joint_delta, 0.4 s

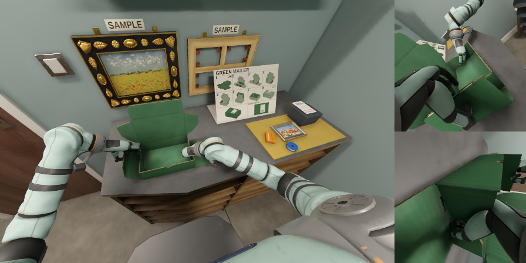R joints 23 35 -36 114 46 -64 -29, 468 -108 17, 66 -15 -73, 12 99 -9, 0, tips 10 30 105, 18 40 103, 4 40 103. L joints 33 29 -12 101 108 -109 -9, 451 134 97, 2 -12 -99, -13 98 -12, 28, tips 13 -11 91, 13 -67 91, 5 -36 62. Torso joints 296. Base. Head -18 44. Camera 105 -24 564, 64 -22 -74, -31 -95 2

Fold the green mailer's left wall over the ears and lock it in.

R492497495487483525483500t506521491i498494497m500498498 L538446451504442521553499t500500499i500500500m500500500 B500500500
